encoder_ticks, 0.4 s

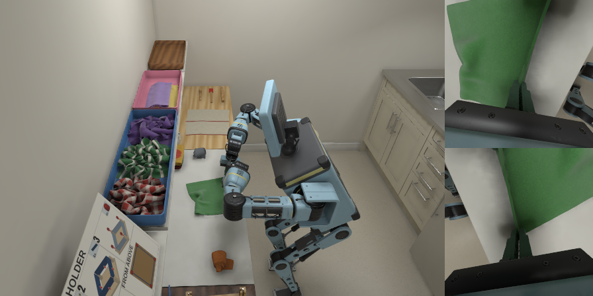R joints 118 62 -95 136 72 -77 -12, 410 -224 37, 19 10 -98, 98 -4 19, 5. L joints 124 3 -100 110 70 -83 19, 419 -67 36, 31 -4 -95, -95 -1 -31, 3. Torso joints 314. Base. Camera 532 1171 1348, -5 -78 -62, -100 5 2
3393,2754,969,3600,2871,1170,1912,5,3460,2082,907,3294,2840,1100,2269,3,314,0,0,2048

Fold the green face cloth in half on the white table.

3393,2753,968,3600,2869,1168,1914,14,3460,2081,908,3294,2840,1099,2269,14,314,0,0,2048
